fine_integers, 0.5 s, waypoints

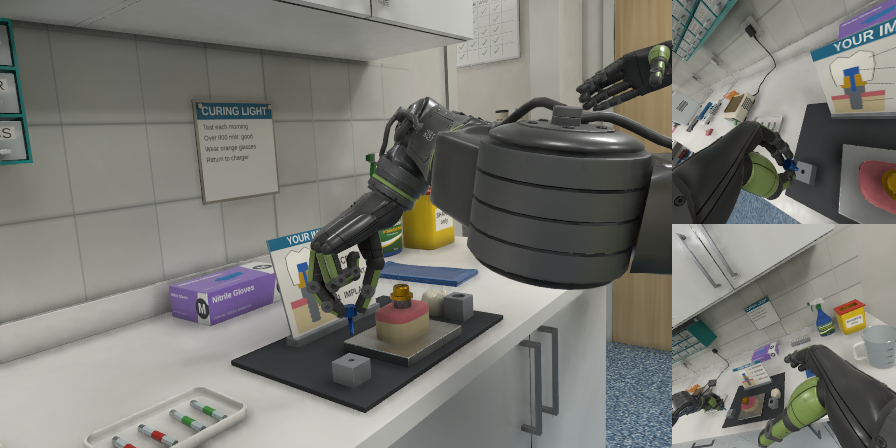R 479 -143 358, 9 89 -45, 99 -11 -2, 96, tips 15 -12 123, 21 106 124, 4 106 125, -13 107 122, -28 104 102. L 560 371 104, -1 -1 -100, -61 -79 1, 11, tips 15 -34 123, 24 -61 125, 6 -59 124, -10 -41 58, -21 -40 53. Camera 77 753 292, 79 -60 -14, -61 -79 -7
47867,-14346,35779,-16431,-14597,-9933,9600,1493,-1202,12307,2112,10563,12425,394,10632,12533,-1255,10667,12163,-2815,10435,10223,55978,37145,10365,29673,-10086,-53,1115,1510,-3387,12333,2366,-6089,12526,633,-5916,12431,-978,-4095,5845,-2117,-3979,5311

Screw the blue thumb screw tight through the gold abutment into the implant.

47871,-14370,35771,-16432,-14594,-9932,9600,1492,-1201,12307,2112,10562,12425,393,10631,12533,-1256,10666,12164,-2815,10434,10224,58506,29043,16226,30969,-4973,-77,0,1610,-4234,12088,2272,-5533,12335,603,-5581,12298,-986,-4126,5727,-2123,-4098,5141
